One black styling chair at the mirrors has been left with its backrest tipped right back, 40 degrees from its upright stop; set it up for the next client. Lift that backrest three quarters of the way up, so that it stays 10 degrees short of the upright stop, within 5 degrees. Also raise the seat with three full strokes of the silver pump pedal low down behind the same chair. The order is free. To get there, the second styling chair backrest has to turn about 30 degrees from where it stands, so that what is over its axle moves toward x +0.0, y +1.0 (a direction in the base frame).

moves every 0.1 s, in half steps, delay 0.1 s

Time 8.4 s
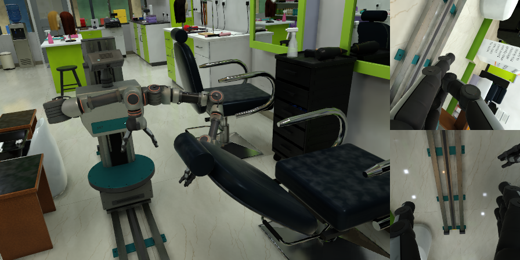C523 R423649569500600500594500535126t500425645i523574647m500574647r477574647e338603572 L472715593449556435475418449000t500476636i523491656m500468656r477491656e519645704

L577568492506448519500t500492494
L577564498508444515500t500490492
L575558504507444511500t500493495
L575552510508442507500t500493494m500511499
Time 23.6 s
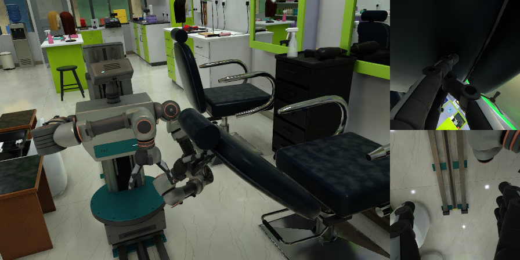C523 R446649491500600500595500532126t500425645i523574647m500574647r477574647e362603497 L496635516575436484434426485000t500476636i523496654m500467656r477491656e492707590

L571414528493498508500t500490491i500489503m500532494
L576412530493498508500t500493494
L578414531493498508500t500493493i500488503m500531495
L580418531492496510500t500491490i500485503m500530496
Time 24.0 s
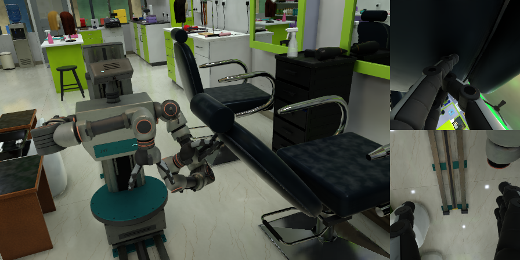C523 R446649491500600500595500532126t500425645i523574647m500574647r477574647e362602497 L507621520582445486443419488000t500475637i523497654m500468656r477491656e493704585

L582422532492496510500t500493492i500484503m500529496
L585426535493498508500t500493493i500484503
L589430536493498508500t500493494e543462479
L590436535492496510500i500486503e543460479
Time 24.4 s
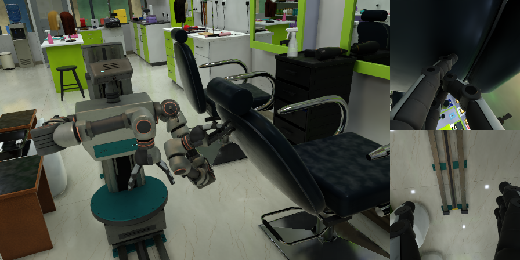C523 R446649491500600500595500532126t500425645i523574647m500574647r477574647e362602497 L519608525589455489454412492000t500476636i523495654m500467657r477491656e495699577

L586442533495496509500t500492493m500530495
L576450530496496507500t500493494i500486503m500529495
L565462526495496503500t500492493i500485503m500530494
L552472522498498499500m500529495
